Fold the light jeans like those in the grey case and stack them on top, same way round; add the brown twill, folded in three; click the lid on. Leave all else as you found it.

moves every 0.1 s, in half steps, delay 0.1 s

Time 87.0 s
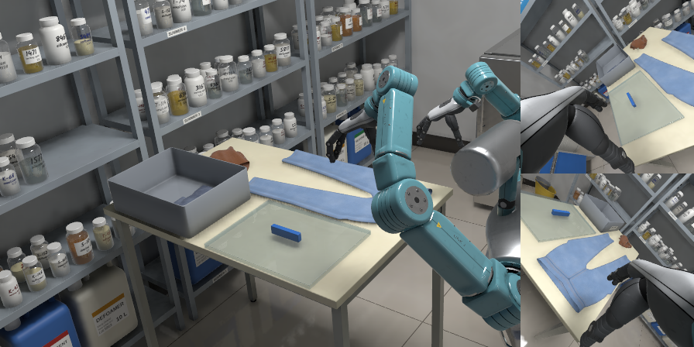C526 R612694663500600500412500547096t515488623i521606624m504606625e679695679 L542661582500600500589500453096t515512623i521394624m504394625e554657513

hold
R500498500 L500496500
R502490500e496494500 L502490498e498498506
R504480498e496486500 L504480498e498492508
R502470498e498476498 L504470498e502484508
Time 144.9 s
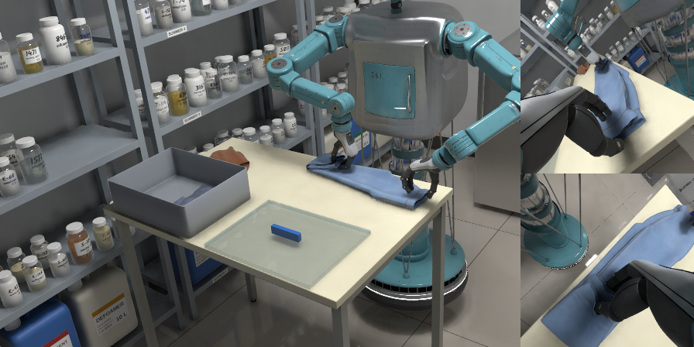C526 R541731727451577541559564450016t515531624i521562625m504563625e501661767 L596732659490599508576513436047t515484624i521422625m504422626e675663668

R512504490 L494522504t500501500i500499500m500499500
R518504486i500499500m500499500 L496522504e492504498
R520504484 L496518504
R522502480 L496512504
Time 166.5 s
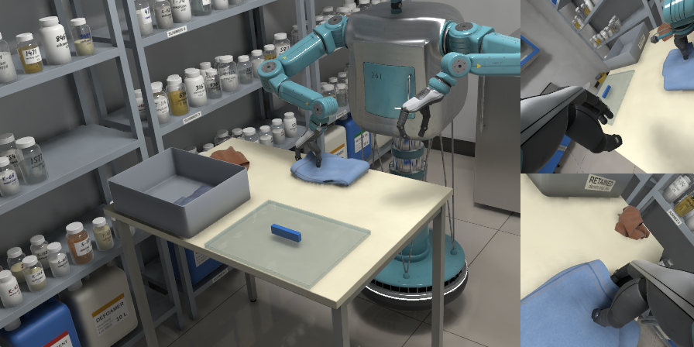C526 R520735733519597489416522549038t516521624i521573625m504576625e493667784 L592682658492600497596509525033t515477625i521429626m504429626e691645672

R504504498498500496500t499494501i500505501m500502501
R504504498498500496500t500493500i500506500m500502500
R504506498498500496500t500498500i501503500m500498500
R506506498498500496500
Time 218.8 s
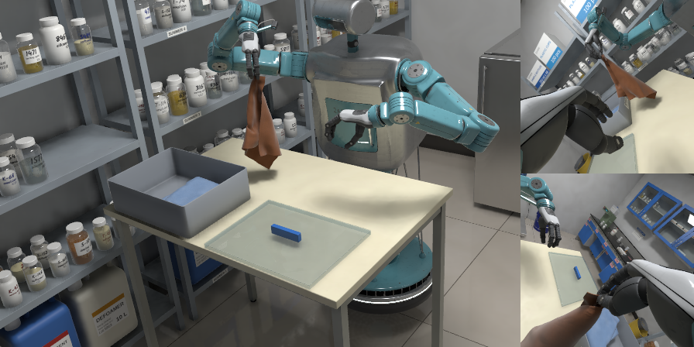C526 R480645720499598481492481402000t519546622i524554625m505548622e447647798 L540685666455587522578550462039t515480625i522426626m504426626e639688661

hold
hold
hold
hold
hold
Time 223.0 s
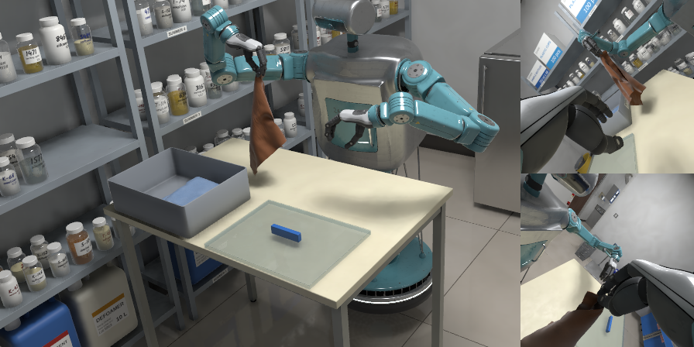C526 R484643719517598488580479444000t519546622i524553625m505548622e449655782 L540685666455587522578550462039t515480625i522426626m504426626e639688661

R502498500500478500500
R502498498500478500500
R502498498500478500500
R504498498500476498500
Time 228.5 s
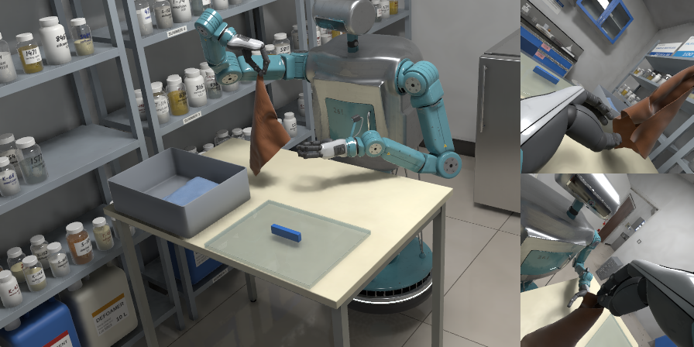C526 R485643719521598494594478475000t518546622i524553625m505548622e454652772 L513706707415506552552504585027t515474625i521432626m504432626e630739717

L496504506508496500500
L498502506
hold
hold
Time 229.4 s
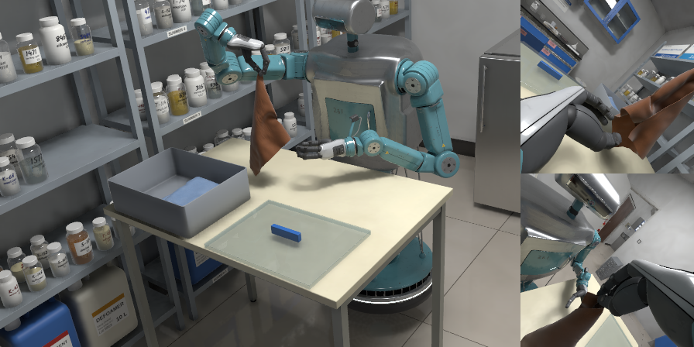C526 R485643719521598494594478475000t518546622i524553625m505548622e454652772 L513706708414504550550500587026t515474625i521433626m504432626e631738714

Le515476426
L500500500e511472428
Le507470430
Le503468430
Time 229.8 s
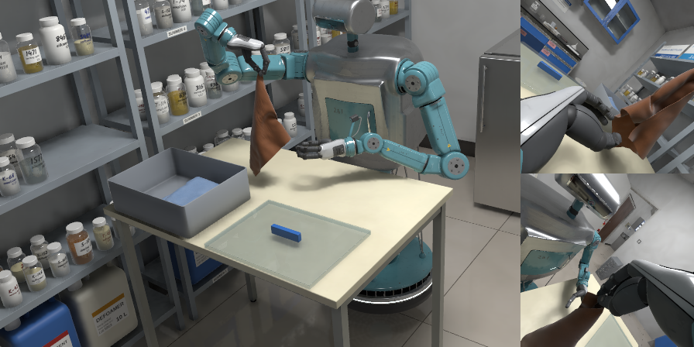C526 R485643719521598494594478475000t518546622i524553625m505548622e454652772 L513706708413504550550501587026t515474625i521433626m504432626e633734703

Le499464430
Le497460432
L500500500e492456434
Le488452434
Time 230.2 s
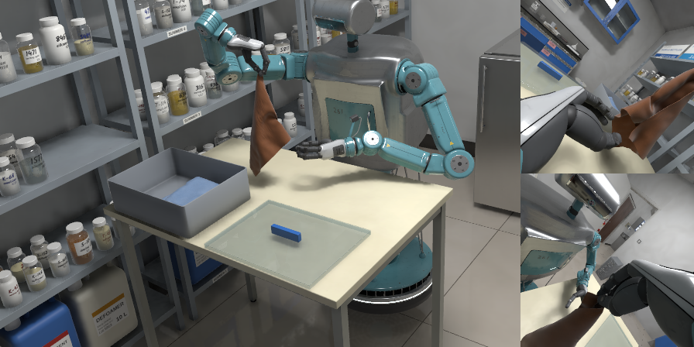C526 R485643719521598494594478475000t518546622i524553625m505548622e454652772 L513706708413504550550501587026t515474625i521433626m504432626e633727688

Le484450436
Le480446438
Le482454452
hold
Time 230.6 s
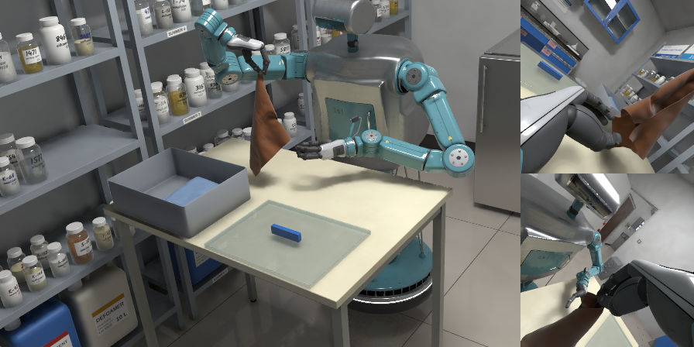C526 R485643719521598494594478475000t518546622i524553625m505548622e454652772 L513706708413504550550501587026t515474625i521433626m504432626e630717675

hold
L500500500
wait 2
L498500502
L494500504
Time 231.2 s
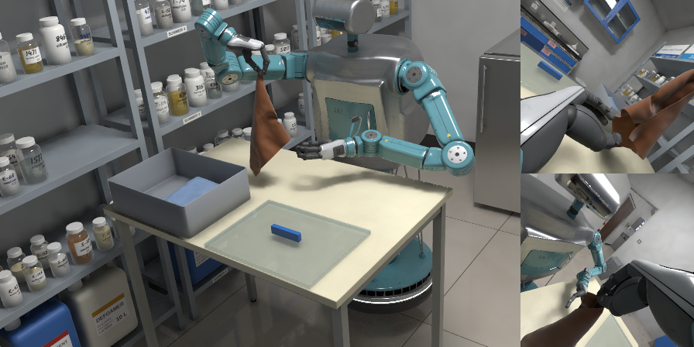C526 R485643719521598494594478475000t518546622i524553625m505548622e454652772 L513706708414504550550500587026t515474625i521433626m504432626e629714672

L490500506e490514510
L486500510e486520514
L480500514e480526518
L474502516e474530524
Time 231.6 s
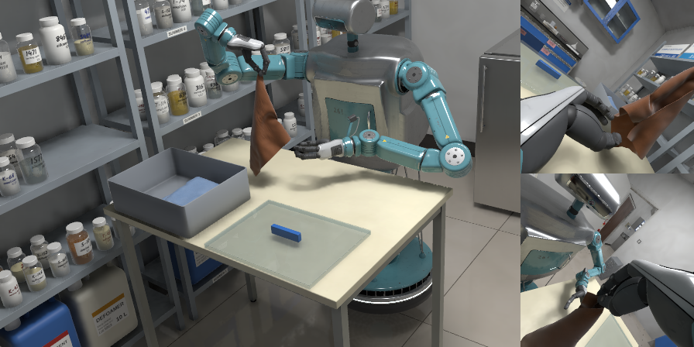C526 R485643719521598494594478475000t518546622i524553625m505548622e454652772 L511706710414504550550500586026t515474625i521433626m504432626e627716674

L472500516e472532528
L474500518e472530528
L474500518
L472500518
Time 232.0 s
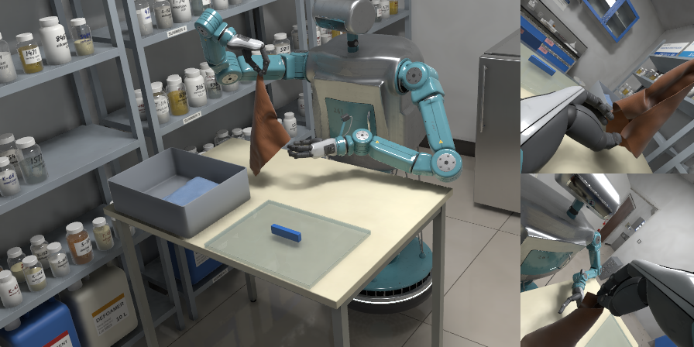C526 R485643719521598494594478475000t518546622i524553625m505548622e454652772 L505706713414504550550500586026t515474625i521433626m504432626e621722679

L472498516
L474500516
L478498516
L500502498500500500500
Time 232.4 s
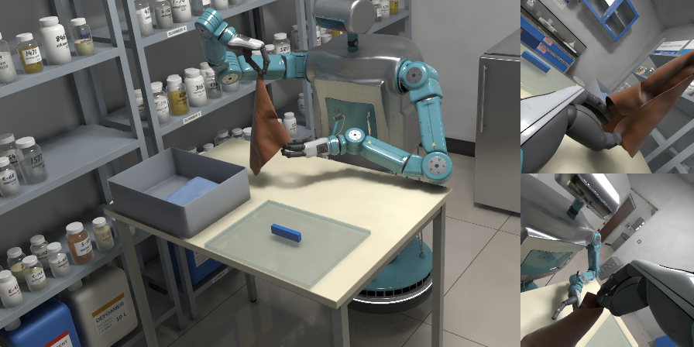C526 R486642719521598494594478475000t518546622i524553625m505548622e454652772 L500706716413504550550501587026t515474625i521433626m504432626e615725681

hold
hold
hold
hold
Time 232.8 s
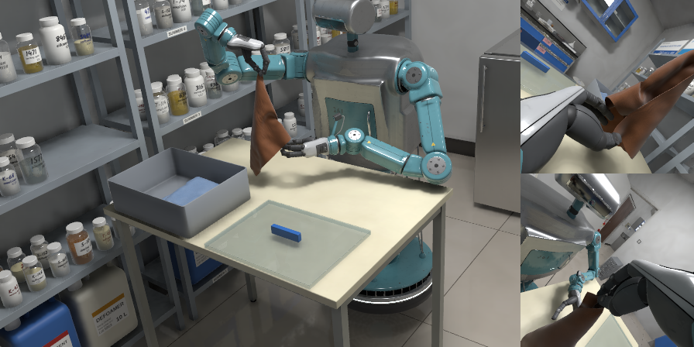C526 R485643719521598494594478475000t518546622i524553625m505548622e454652772 L500707716413504550550501587026t515474625i521433626m504432626e615725681

L500500498
Le496490488
Le492484480
L500500498e492480478
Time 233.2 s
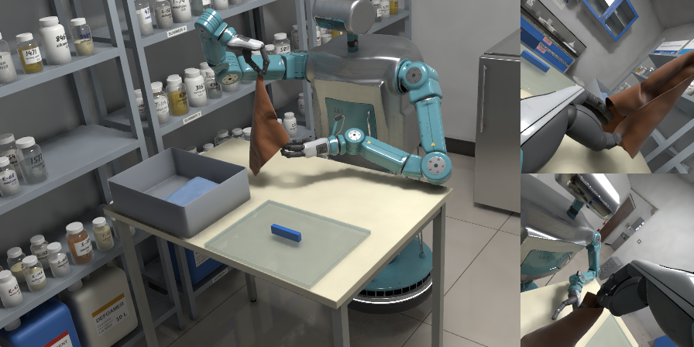C526 R485643718521598495594478475000t518546622i524553625m505548622e454652772 L500707715413504550550501587026t515474625i521433626m504432626e614723679

R500498502 Le496486486
hold
hold
hold
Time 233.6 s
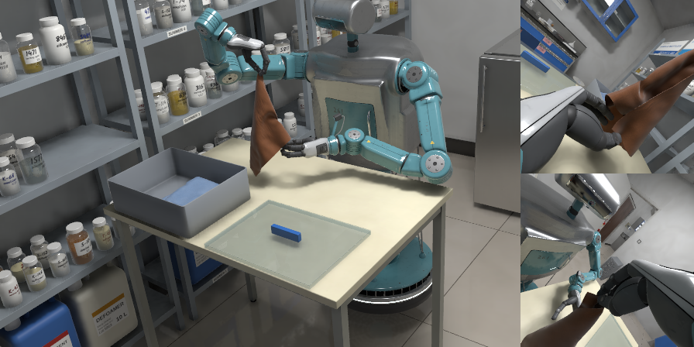C526 R485643719521598494594478475000t518546622i524553625m505548622e454652772 L500707715413504550550501587026t515474625i521433626m504432626e614722677

hold
hold
L500500500
hold
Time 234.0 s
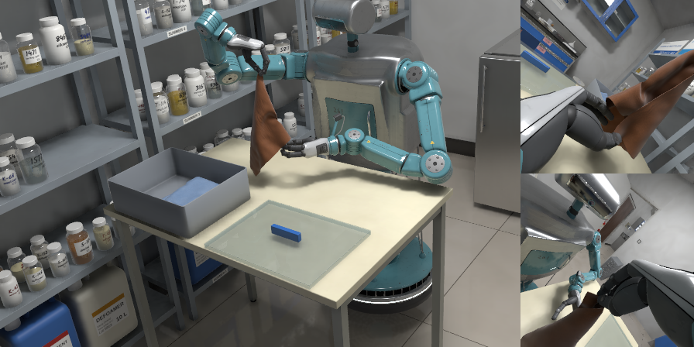C526 R485643719521598494594478475000t518546622i524553625m505548622e454652772 L500707715413504550550501587026t515474625i521433626m504432626e614722677

hold
hold
hold
hold
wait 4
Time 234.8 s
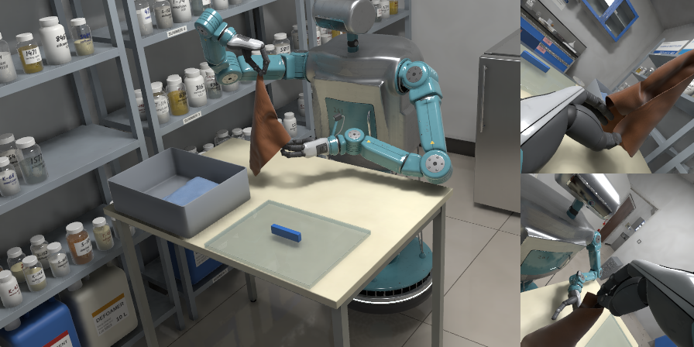C526 R485643719521598494594478475000t518546622i524553625m505548622e454652772 L500707715413504550550501587026t515474625i521433626m504432626e614722677

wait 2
R500498500 L500498500
R502488502e508500488 L500488502e514520538
R504472504e516492480 L500472502e525530576
R504458504e524476478 L502458502e525518590
R502448502498500502500e526458486 L502448500498500502500e517502584
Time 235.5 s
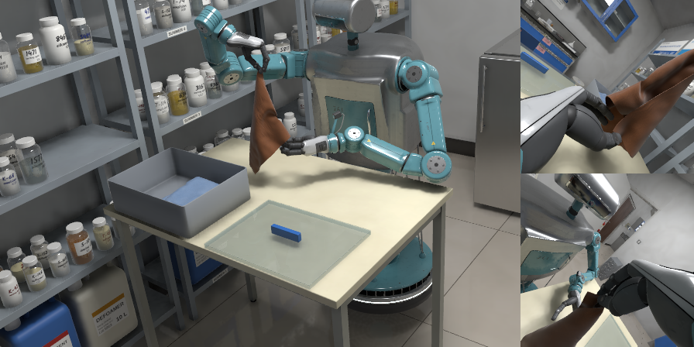C526 R486638719521598494594478475000t518546622i524553625m505548622e457649769 L500702716414504550550501587026t515474625i521433626m504432626e617725689

R500446500e522446496 L502446500e509490572
R500454500e516446506 L500454500e506482558
R500458500e512446510 L500458500e502476550
R498462498e512450510 L500462500e502474546
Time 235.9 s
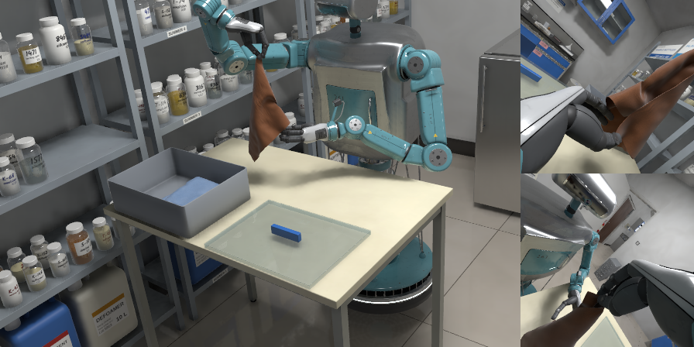C526 R486628719520598494594479475000t518546622i524553625m505548622e461638769 L500692716414504550550502586026t515474625i521433626m504432626e618722702

R498462498e512450508 L500462500e500474546
R500464498e512452508 L498464500e498474548
R498466498502500500500e510454508 L498466498e498472552
R498478498e508464508 L500476498502500498500e502472554
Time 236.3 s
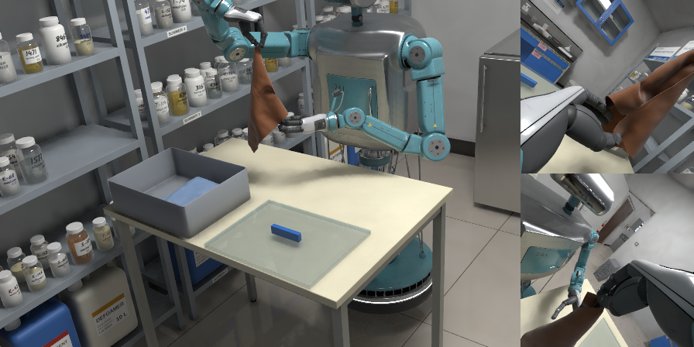C526 R486620719520598494594479475000t518546622i524553625m505548622e463630770 L500684716414504550550502586026t515474625i521433626m504432626e618717709

R498492498e502484506 L500492498e500488546
R498500498
hold
hold
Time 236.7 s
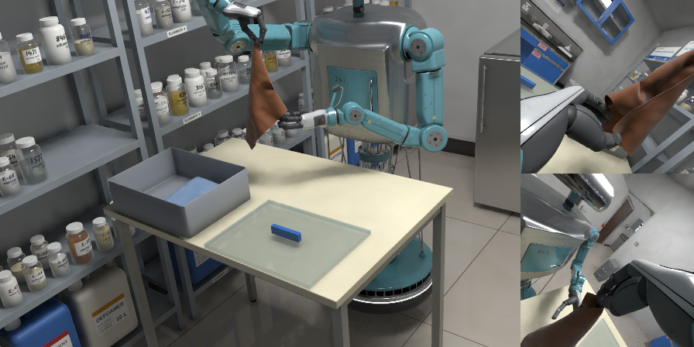C526 R485618719520598495594479475000t518546622i524553625m505548622e463626772 L500682716414504550550501586026t515474625i521433626m504432626e618714718

hold
hold
R500500500500500498500
hold
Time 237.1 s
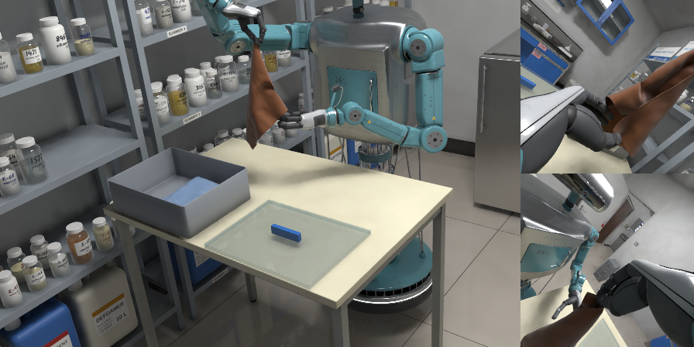C526 R485618719520598494594479475000t518546622i524553625m505548622e464625771 L500682715414504550550501586026t515474625i521433626m504432626e618714718

hold
hold
hold
hold
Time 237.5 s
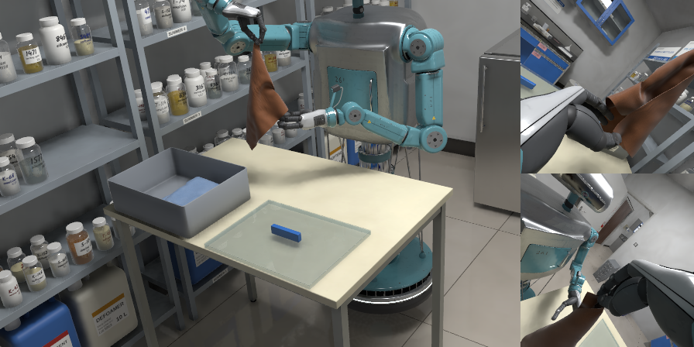C526 R486618719521598494594478475000t518546622i524553625m505548622e463626771 L500682715414504550550501586026t515474625i521433626m504432626e618714718

hold
hold
L498498502
L494498506
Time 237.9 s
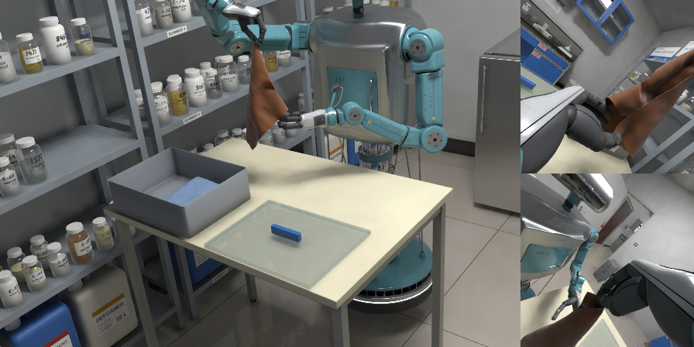C526 R486618719521598494594478475000t518546622i524553625m505548622e463626771 L500682715414504550550501586026t515474625i521433626m504432626e618714718

L490498508
L488498510
L488496512
L488496512502498500500
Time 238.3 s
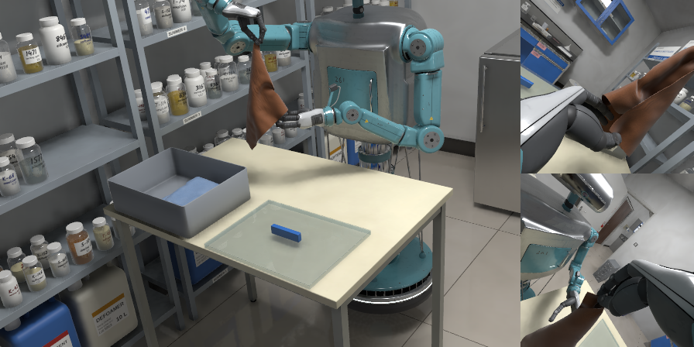C526 R486618719521598495594478475000t518546622i524553625m505548622e463626771 L497681718414504550550501586026t515474625i521433626m504432626e615715720

L490496510
L494498506
hold
hold
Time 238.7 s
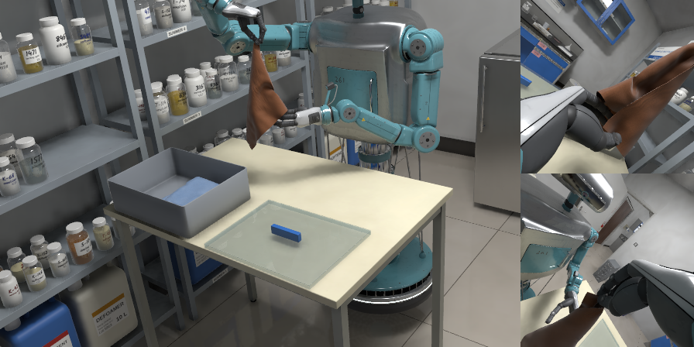C526 R486618719521598494594478475000t518546622i524553625m505548622e463626771 L496681719413504550550500587026t515474625i521433626m504432626e613715722

Lt500497500i500503500m500504500
Lt500495499i500503499m500502499
Lt500497500i500502500m500503500
Lt500499500
Lt500499500i500502500m500503500
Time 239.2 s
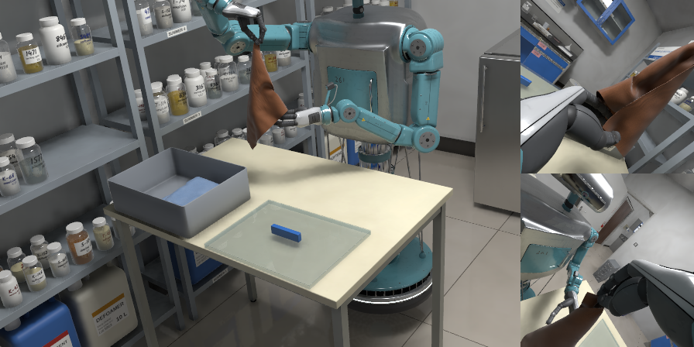C526 R486618719521598494594478475000t518546622i524553625m505548622e463626771 L496681719413504550550500587020t515470624i521435625m504435626e613715722

Lt500497499m500502499
Lt501491498i500506499m500503499
Lt500499500i500501500m500501500
Lt500495499i500503499m500502500
Lt499503501i500499500m500501500
